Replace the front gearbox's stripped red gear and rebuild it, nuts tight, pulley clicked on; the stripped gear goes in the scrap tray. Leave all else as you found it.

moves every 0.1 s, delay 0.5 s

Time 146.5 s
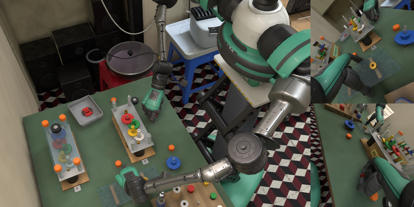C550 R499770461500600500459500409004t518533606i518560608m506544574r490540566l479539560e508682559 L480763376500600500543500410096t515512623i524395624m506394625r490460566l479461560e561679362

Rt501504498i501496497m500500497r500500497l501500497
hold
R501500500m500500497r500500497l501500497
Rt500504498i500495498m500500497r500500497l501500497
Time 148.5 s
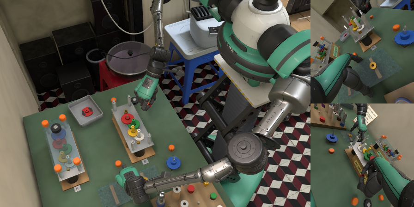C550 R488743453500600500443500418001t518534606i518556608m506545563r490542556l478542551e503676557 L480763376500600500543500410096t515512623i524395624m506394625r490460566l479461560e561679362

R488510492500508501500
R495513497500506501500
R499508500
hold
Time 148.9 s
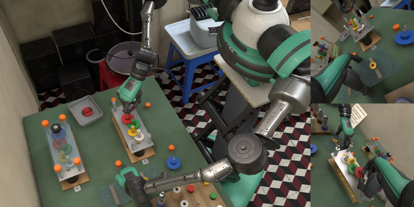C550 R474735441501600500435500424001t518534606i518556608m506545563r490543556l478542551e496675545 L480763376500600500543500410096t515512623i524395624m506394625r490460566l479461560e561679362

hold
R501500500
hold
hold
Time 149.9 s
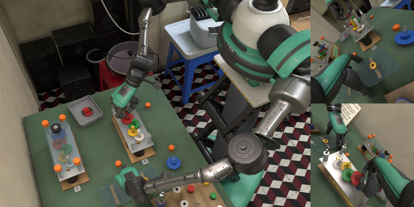C550 R470739439500600500429500429001t518534606i518556608m506545563r490543556l478542551e495678541 L480763376500600500543500410096t515512623i524395624m506394625r490460566l479461560e561679362

hold
hold
hold
hold
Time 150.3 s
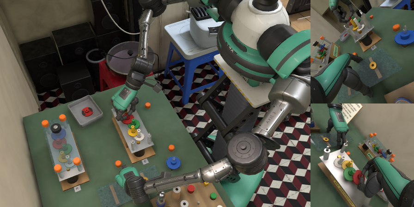C550 R471743439500600500429500429001t518534606i519556608m506545563r490543556l478542551e496680541 L480763376500600500543500410096t515512623i524395624m506394625r490460566l479461560e561679362

hold
Rt501503499i501496498
R500501501500499500500t500501499i500498499
Rt500499500i500501500
R500501501500499499500
Rt500497500i500502500
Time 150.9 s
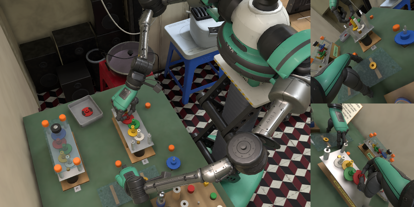C550 R471743439500600500429500429001t518534606i519556608m506545563r490543556l478542551e496680541 L480763376500600500543500410096t515512623i524395624m506394625r490460566l479461560e561679362

R499498500500499500500t500499500i500501500
R500489500500498501500t500497500i500503500
R502479498500497500500t499492502i499510500m500499504r500500503l500499503
R509472493500496500500t499490502i498512500m500499507r500499504
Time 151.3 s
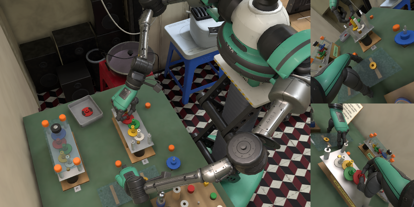C550 R471743439500600500430500429002t518534606i518557608m506545563r490543556l478542551e496680541 L480763376500600500543500410096t515512623i524395624m506394625r490460566l479461560e561679362

R518471486500496500500t499494501m500498507r500498507l501498506e493491491
R529476477500496500500t499498499m500500506e492496481
R537485470500496500500t500500499m500500504r500501503l500500503e492503472
R541494466500496500500r500500502l500500502e494509466
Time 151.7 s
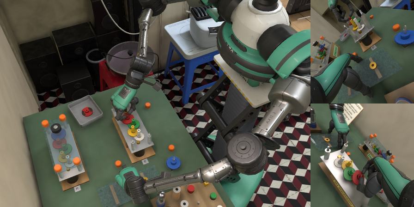C550 R471739439500600500432500427009t518529606i518562608m506545564r490543557l478541551e495678542 L479763376500600500543500410096t515512623i524395624m506394625r490460566l479461560e561679362

R542499465500497500500r500500502e496511462
R542502466500497500500m500500501
R541506466500496500500r500499501l500500501
R540513467500496500500r500499501
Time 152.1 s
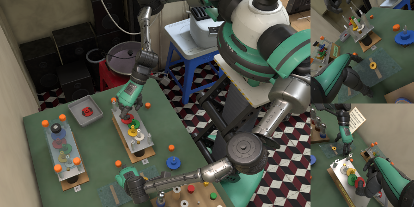C550 R481729430500600500436500423019t517523607i517571608m506543573r490541563l479540557e492677535 L480763376500600500543500410096t515512623i524395624m506394625r490460566l479461560e561679362

R538520469500496500500
R534529473500496500500e511516468
R528537477500496500500e512517474
R520543484499497500500e513518483
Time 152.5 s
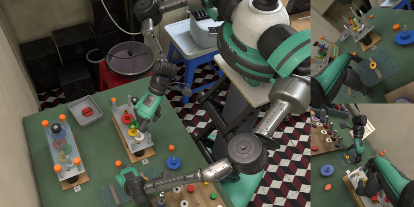C550 R498730416500600500440500420019t517523607i517571608m506543574r490541565l478539559e492682519 L480763376500600500543500410096t515512623i524395624m506394625r490460566l479461560e561679362

R513545490499497499500
R506537495499496500500
R501526499500496500500
R500513501
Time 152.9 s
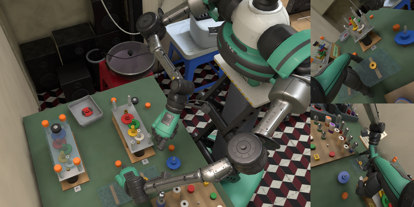C550 R512741404500600501445500417019t517523607i517571608m506543574r490540566l478540559e496689505 L480763376500600500543500410096t515512623i524395624m506394625r490460566l479461560e561679362

hold
R500501500
R500500500
R500501500
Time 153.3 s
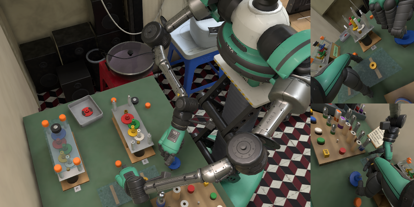C550 R516757401500600500449500414019t517523607i517571608m506543574r490540566l478540559e500695503 L480763376500600500543500410096t515512623i524395624m506394625r490460566l479461560e561679362

R500506500
R500512500
R500514500
R500512500t500503500i500497500
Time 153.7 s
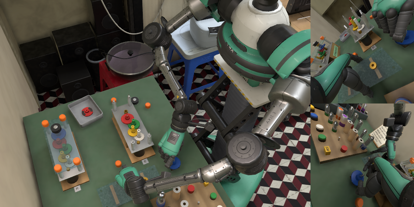C550 R516758401500600500450500414019t517523607i517571608m506543574r490540566l478540559e500695503 L480763376500600500543500410096t515512623i524395624m506394625r490460566l479461560e561679362

R499507500t501509500i501491500
R500502500499499500500t500505500i500499500
Rt500503499i500498499m500500499r500500499l501500499
R500500501500498500500t500495500i501496500m500501500r499500500l501499500
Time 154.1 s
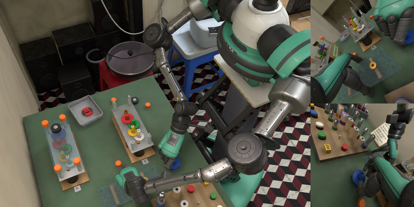C550 R516762401500600500450501414019t517523607i517571608m506543574r490540566l478540559e502697503 L480763376500600500543500410096t515512623i524395624m506394625r490460566l479461560e561679362

Rt500497499i501497499m500501500r499500500
Rt500501499i501495499m500500498r500500498l500500499
Rt500506498i500494497m500500497r501500497l500500497
R500499500i500495498m500500497l501500497
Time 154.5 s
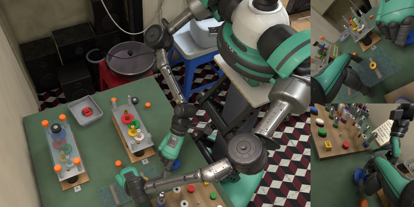C550 R516764401500600500451500413011t517529607i517567608m506543574r490540566l478540559e502697503 L480763376500600500543500410096t515512623i524395624m506394625r490460566l479461560e561679362

Rt501506499i501494498m500500497r500500497l501501497
Rm500500497r500500497
Rm500500497l500500498
R500499500i501493497m500500497r500500497l500500498
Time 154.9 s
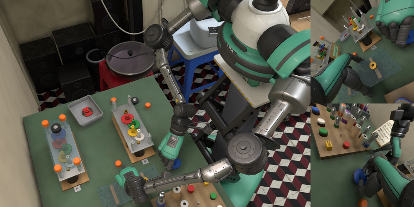C550 R516764401500600500452500412010t517528605i518562607m506544572r490540564l479539558e502697503 L480763376500600500543500410096t515512623i524395624m506394625r490460566l479461560e561679362

Rt500504498m500500497l500500498
R500499500
Rm500500497r500501498l500501498
hold
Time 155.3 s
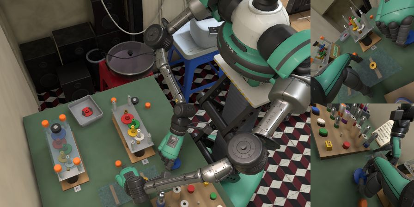C550 R516764401500600500452500412008t518530606i518562608m506544568r491540561l479540555e502697503 L480763376500600500543500410096t515512623i524395624m506394625r490460566l479461560e561679362

R500494500500501500500e497496499
R500486500500503500500m500501499r499501499l500501499e496494499
R500475501500504500500e494492500
R499464502500504500500e492489501
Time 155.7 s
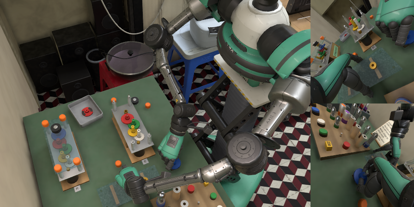C550 R516764401500600500452500412008t518530606i518562608m506544565r491540558l479540552e502697503 L480763376500600500543500410096t515512623i524395624m506394625r490460566l479461560e561679362

R496456505500503500500r500502499e489486504
R490452509500504500500e487483508
R484453516501504500500e486481514
R479456522501504500500e486480521
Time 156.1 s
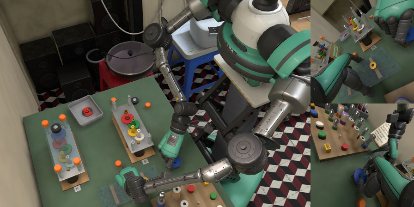C550 R516758401500600500449500414008t518530606i518562608m506545563r490541557l478542551e500695503 L479763376500600500543500410096t515512623i524395624m506394625r490460566l479461560e561679362

R473464528500504500500e488481529
R468473532500504500500e490482536
R464481535500503500500
R462488536501503500500
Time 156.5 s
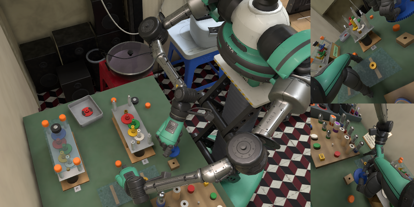C550 R512740405500600500444500417008t518530606i518562608m506545563r490543556l478542551e495688506 L480763376500600500543500410096t515512623i524395624m506394625r490460566l479461560e561679362

R462494537501504500500
R462497538500504500500
R462501538500504500500
R462504538500504500500e508486537
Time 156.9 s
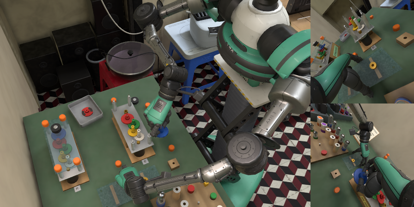C550 R499728417500600499440499420008t518530606i518562608m506545563r490543556l478542551e491681521 L480763376500600500543500410096t515512623i524395624m506394625r490460566l479461560e561679362

R464511536501504500500
R466517532501504500500
R475522524500504500500
R486522513500504500500t499504498
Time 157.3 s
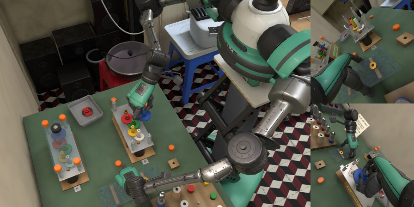C550 R483726433500600499435500424008t518530606i518562608m506545563r490543556l478542551e493676538 L480763376500600500543500410096t515512623i524395624m506394625r490460566l479461560e561679362

R495517505500503500500
R499508501
hold
hold
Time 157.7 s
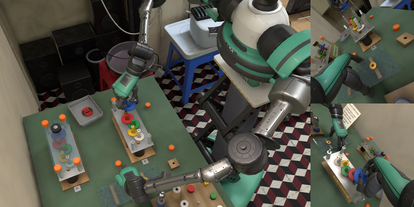C550 R470733447500600500431500428008t518530606i518562608m506545563r490543556l478542551e497674549 L480763376500600500543500410096t515512623i524395624m506394625r490460566l479461560e561679362

hold
R500503500
R501507499
R501510499
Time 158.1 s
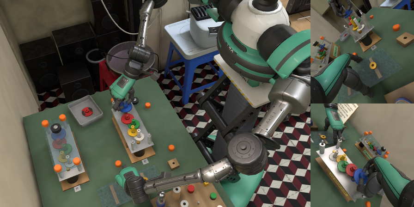C550 R469737448500600500429500429008t517530606i518562608m506545563r490543556l478542551e498675549 L480763376500600500543500410096t515512623i524395624m506394625r490460566l479461560e561679362

R500509500
R500509500
R500508500
R500505500
hold
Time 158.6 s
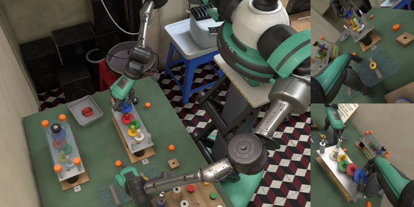C550 R469739448500600500429500429008t517530606i518562608m506545563r490543556l478542551e498676549 L480763376500600500543500410096t515512623i524395624m506394625r490460566l479461560e561679362

hold
hold
Rt500502499i501496499 L501499500
R500500500500499500500t499500500i500499500 L501498500500501500500t500498501i500503501m500504500
